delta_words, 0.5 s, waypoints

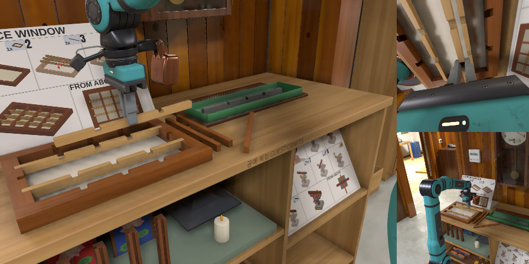R -160 231 641, 1 100 2, -58 -1 81, 11. Camera 307, -2 39 92, 100 4 0

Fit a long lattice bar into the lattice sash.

R left 45 down 23 near 69 tipnear 1 close 11
